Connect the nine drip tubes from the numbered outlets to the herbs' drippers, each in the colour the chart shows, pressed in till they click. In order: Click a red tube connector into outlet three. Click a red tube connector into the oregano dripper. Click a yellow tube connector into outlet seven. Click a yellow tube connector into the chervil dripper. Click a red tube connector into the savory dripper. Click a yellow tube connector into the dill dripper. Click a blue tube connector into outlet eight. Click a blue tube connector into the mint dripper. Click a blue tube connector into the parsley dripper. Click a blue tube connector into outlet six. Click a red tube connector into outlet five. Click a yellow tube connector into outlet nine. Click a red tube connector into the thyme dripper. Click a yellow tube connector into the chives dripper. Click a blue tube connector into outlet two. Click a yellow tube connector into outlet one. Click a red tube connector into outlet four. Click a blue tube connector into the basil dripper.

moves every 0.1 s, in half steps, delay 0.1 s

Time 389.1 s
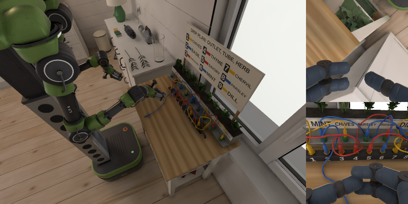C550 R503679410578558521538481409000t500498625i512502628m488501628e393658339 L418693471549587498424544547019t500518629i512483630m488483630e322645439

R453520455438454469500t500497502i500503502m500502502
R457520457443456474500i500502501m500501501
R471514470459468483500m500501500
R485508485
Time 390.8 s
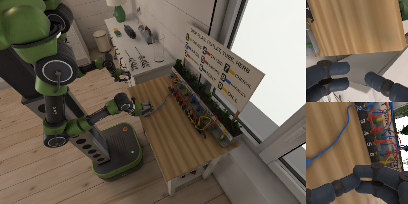C550 R482689389576555536556418507000t500495628i512504630m488503630e374649331 L439693469568572517427568504019t500518629i512483630m488483630e329650449

R442518449443440508500 L576502383452442478500
R439514453447438510500t500499500i500501500m500501500 L568502385449440484500
R438508460450436513500t500494501i500506500m500507500 L564500389447440490500
R441504466455438513500t500488501i500511500m500512500 L559500394448438496500
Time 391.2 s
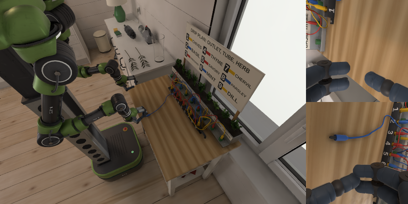C550 R470693380558571540545431557000t500495629i512504631m488504631e369646330 L454693448570567525446573457019t500518629i512483630m488483630e343656463

R445502473460442514500t500488501i500512500m500512500 L555498399447438503500
R455500479468452512500i500508500 L550498401447438507500
R465498485476462510500 L545498406447438512500
R477498490484474508500 L540498409450440517500
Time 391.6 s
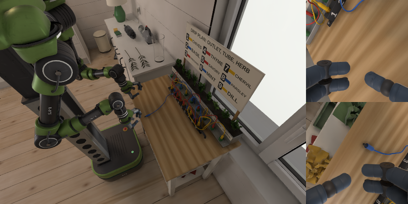C550 R462693375540583539528448581016t500483630i512515630m488516630e369645327 L462693433561574528466557425019t500518629i512483630m488483630e355660462

L536498411450440522500
R495500498 L532498411451440526500
R498500501 L528498413452440530500
L527498413454442533500
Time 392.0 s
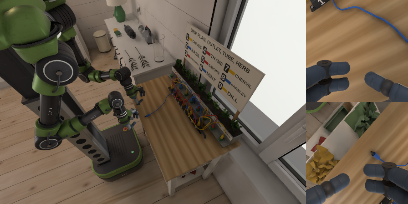C550 R459693374533587537520455587018t500482630i512517631m488517631e369645326 L469693416539589522496526403019t500518629i512483630m488483630e374662454

L526500416456444537500
L524502422460446539500
L521506428465448541500
L517514443473454539500
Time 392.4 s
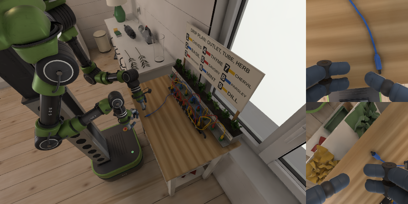C550 R459693374533587537520455587018t500482630i512517631m488517631e369645326 L472694403517598510522506403019t500518629i512483630m488483630e384661450

L512526459479464534500
L507526478487476523500
hold
L499506498
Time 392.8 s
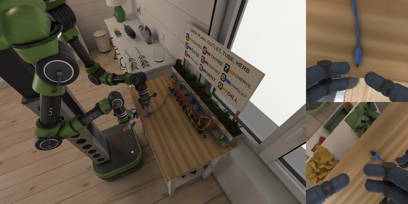C550 R459693374533587537520455587018t500482630i512517631m488517631e369645326 L474698394494600497544500410019t500518629i512483630m488483630e393659446

hold
hold
hold
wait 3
L496500502
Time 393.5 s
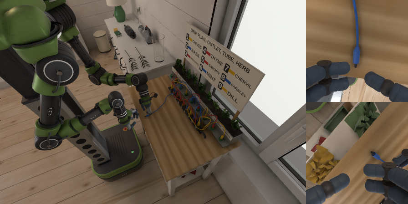C550 R459693374533587537520455587018t500482630i512517631m488517631e369645326 L474698394494600497545500411019t500518629i512483630m488483630e393659446

hold
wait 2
L505518504
L508538507500498500500
L508550507
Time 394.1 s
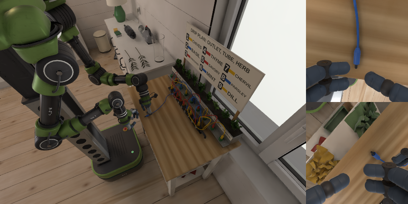C550 R459693374533587537520455587018t500482630i512517631m488517631e369645326 L475700394494600497545500411019t500518629i512483630m488483630e392659446

L506552506
L502546504
R496500502 L501540502
L498534501
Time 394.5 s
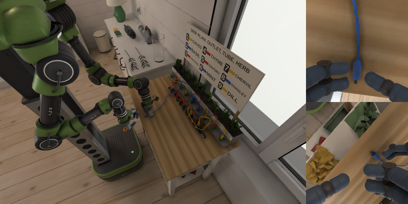C550 R459693374533587537520455587018t500482630i512517631m488517631e369645326 L476710395493600497546500411019t500518629i512483630m488483630e392659446

L498530501
L498520501
hold
Lt500500501
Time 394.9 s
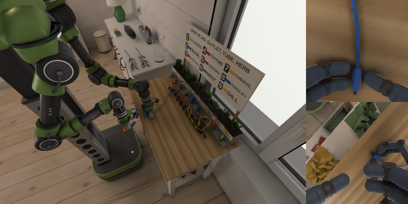C550 R458693374533587537520455587018t500482630i512517631m488517631e370645326 L476713395494600497546500411018t500518628i512483630m488483630e392659446

Lt500497501i500504500m500504500
L498506501
R501498502 Lt500496501i500505500m500504500
Lt500496501i500505500m500505500
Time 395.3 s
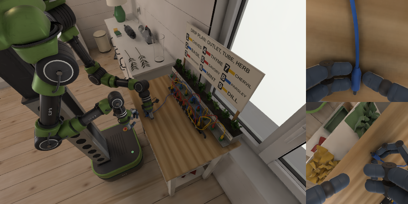C550 R458693374533587537520455587018t500482630i512517631m488517631e369645326 L476713395494600496546499411012t500515628i512486630m488486630e392659446

hold
Lt500501501i500500501m500500501
Lt500495497i500504498m500504498
Lt500488492i500509494m500509494
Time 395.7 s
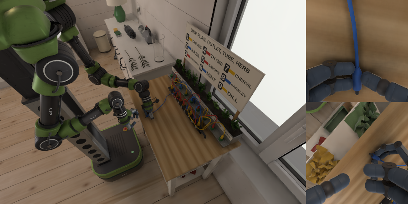C550 R459693374533587537520455587018t500482630i512517631m488517631e370645326 L476713395494600496546499411008t500513629i512489631m488488631e392659446

Lt500484488i500513492m500513491
L496504502m500513492
L496504502t500486491
Li500512494
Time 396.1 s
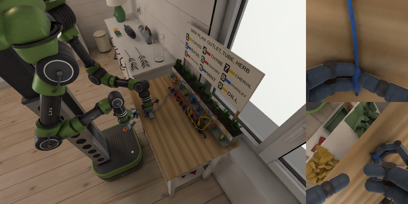C550 R459693374533587537520455587018t500482630i512517631m488517631e370645326 L476713395494600497546500411004t500510626i512490629m488490629e392659446

L496502502
L496494502
L496486502
L498474501
L500466500
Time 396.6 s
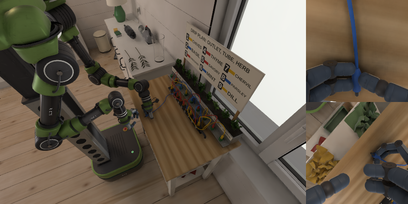C550 R459693374533587537520455587018t500482630i512517631m488517631e370645326 L476712395494600497546500411004t500510626i512489629m488490629e392660447

L500460500
L498460501
L498470501
hold
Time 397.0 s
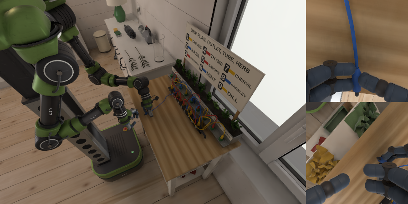C550 R459693374533587537520455587018t500482630i512517631m488517631e370645326 L476706395494600497546500411004t500510626i512489629m488490629e392659446

hold
hold
hold
L498470501498504492500
L496436502497510481500
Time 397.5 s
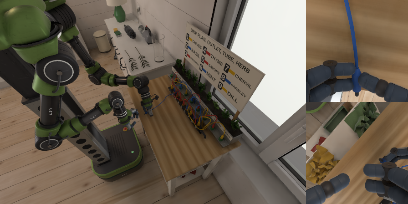C550 R459693374533587537520455587018t500482630i512517631m488517631e370645326 L476705395494600497546500411004t500510626i512489629m488490629e392659446

L497402511495516469500
L498386526495520460500
L507396560499516460500
L516414591503508462500
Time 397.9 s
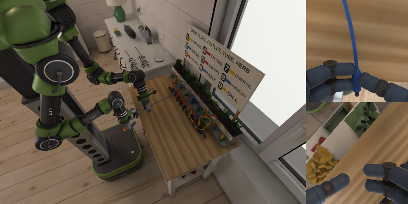C550 R459693374533587538520455587018t500482630i512517631m488517631e370645326 L476689398512599494537490408004t500510626i512489629m488490629e386661449

L525444616507502471500
L528466630510498477500
L531478635515496481500
L532484637516494483500
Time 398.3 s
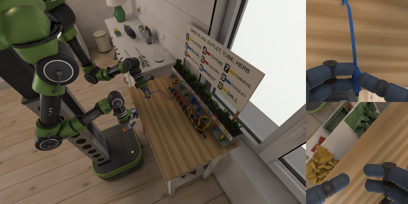C550 R459693374533587538520455587018t500482630i512517631m488517631e370645326 L480680414527596496533487406004t500510626i512489629m488489629e382661452

L533486639517494484500
L535486638516494487500
L538488636516496487500
L546488634517496489500
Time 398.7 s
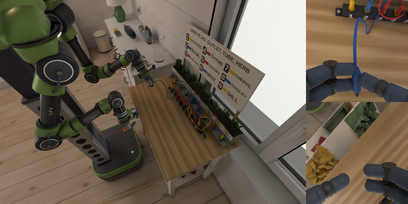C550 R459693374533587537520455587018t500482630i512517631m488517631e370645326 L487677441537593506535492407004t500510626i512489629m488489629e382661455

L558490630518498491500
L568492625517502493500
L580494616515506494500
L588496607515508494500
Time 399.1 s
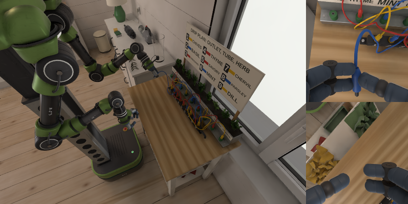C550 R459693374533587537520455587018t500482630i512517631m488517631e370645326 L496675460542590513535498406004t500510626i512489629m488489629e388660457

L583500592517508480500
L572504577517508464500
L561510563520506444500
L554516555525502432500
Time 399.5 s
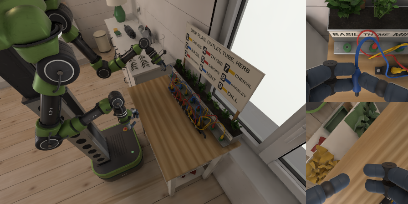C550 R459693374533587537520455587018t500482630i512517631m488517631e370645326 L511675477551584519530503405004t500510626i512489629m488489630e399658462

L549532549531498427500
L545544542534496428500
L529550530531500431500
L516548517525504432500
